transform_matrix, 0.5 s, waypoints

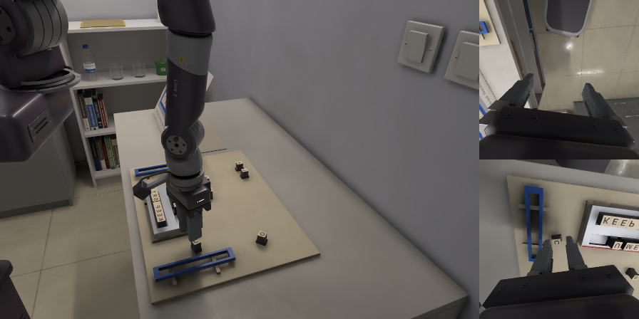R -20 -444 889, 1 0 -100, 84 55 1, 28. L 349 -16 1032, 0 0 -100, 0 100 0, 94. Base. Camera -559 -495 1381, 86 -8 -51, -9 -100 2
right matrix: -0.546 0.837 0.005 -0.020 0.837 0.546 0.004 -0.444 0.000 0.006 -1.000 0.889; gripper: 0.028
left matrix: -1.000 0.000 -0.001 0.349 0.000 1.000 0.001 -0.016 0.001 0.001 -1.000 1.032; gripper: 0.094
base: 0.000 0.000 0.000

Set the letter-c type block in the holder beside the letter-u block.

right matrix: -0.490 0.872 0.003 -0.025 0.872 0.490 0.006 -0.446 0.004 0.006 -1.000 0.879
left matrix: -1.000 0.000 -0.001 0.350 0.000 1.000 0.001 -0.017 0.001 0.001 -1.000 1.031
